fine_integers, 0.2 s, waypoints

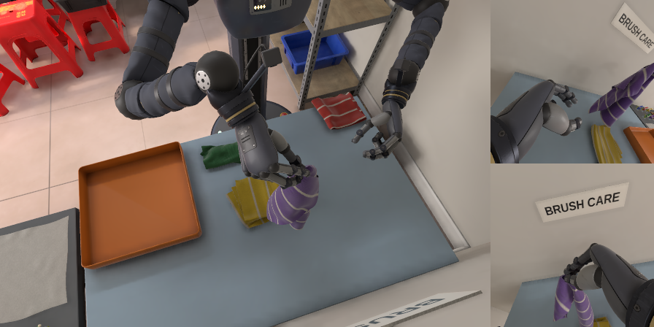R 643 -121 380, 30 66 -68, 93 -37 5, 0, tips 15 38 126, 24 50 126, 7 51 127, -10 43 56, -22 42 51. L 550 115 201, 17 -89 -43, -98 -18 0, 30, tips 15 -24 124, 24 -69 125, 6 -70 125, -10 -40 66, -22 -39 59. Base. Camera 829 -262 847, -44 10 -89, 28 96 -3
64265,-12093,38005,-21035,-14598,-9559,0,1492,3807,12553,2408,4968,12556,689,5092,12654,-1012,4270,5574,-2189,4161,5098,55002,11498,20127,16849,-14081,10739,2995,1502,-2441,12426,2362,-6921,12528,608,-6951,12528,-982,-4047,6584,-2166,-3909,5916,0,0,0

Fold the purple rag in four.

61519,-9324,37936,-20406,-15670,-9381,0,1661,5648,11893,2121,4118,12252,529,4193,12187,-1062,4226,5600,-2119,4062,5175,54894,11555,20117,16850,-14084,10743,3020,1514,-2417,12429,2359,-6927,12526,605,-6857,12525,-983,-4051,6538,-2146,-3910,5929,4,-1,-2
